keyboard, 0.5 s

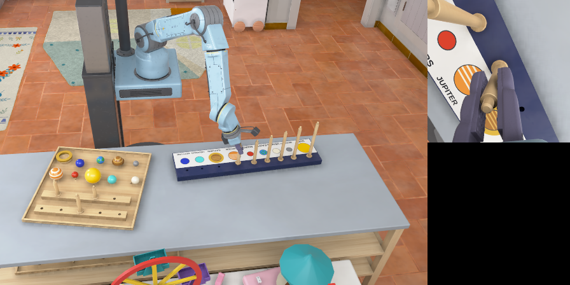R 158 1094 1235, 42 91 -2, -5 0 -100, 11. Camera 1199, 3 65 76, 100 -5 0

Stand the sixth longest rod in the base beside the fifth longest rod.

> f12 x11
